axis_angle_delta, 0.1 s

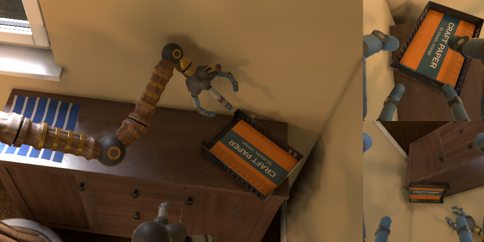R 752 -87 443, 15 31 -94, -28 92 26, 195, tips 0 -110 179, 109 0 179, 0 109 179, -109 0 179. L 872 588 238, 75 -15 -64, 31 -78 54, 110, tips 0 65 179, 64 0 179, 0 -65 179, -65 0 179. Camera 768 -505 1632, -3 57 -82, 99 12 5

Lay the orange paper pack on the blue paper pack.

done
